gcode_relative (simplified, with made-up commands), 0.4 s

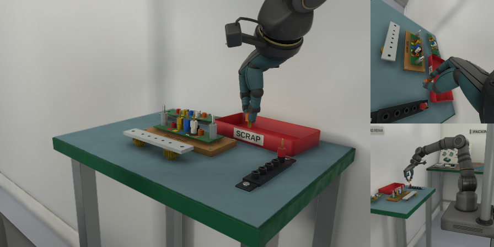R 486 -61 81, 1 0 -100, 64 77 0, 2, tips 15 29 104, 14 48 106, 6 38 53. Base. Camera 39 -319 206, 72 64 -27, 67 -74 0

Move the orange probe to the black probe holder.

G91 G1 X-2.5 Y-32.5 Z-22.7 A-0.2 B-0.2 C6.2 S0.0
